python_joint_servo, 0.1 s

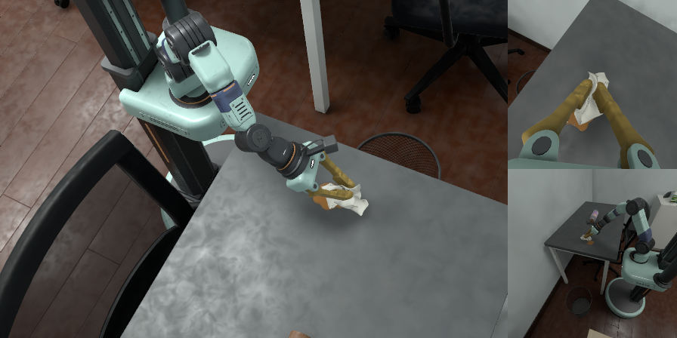R joints 29 27 109 76 30 73, 467 -99 811, 69 17 -70, 24 -97 0, 3. Torso joints 549. Camera 718 -563 1929, -34 34 -88, 87 47 -16
arm.servo_j([0.501, 0.468, 1.898, 1.329, 0.521, 1.276])
arm.gripper.move(0.003)
torso.move(0.549)

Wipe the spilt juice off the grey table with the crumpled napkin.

arm.servo_j([0.530, 0.499, 2.000, 1.515, 0.527, 1.016])
arm.gripper.move(0.005)
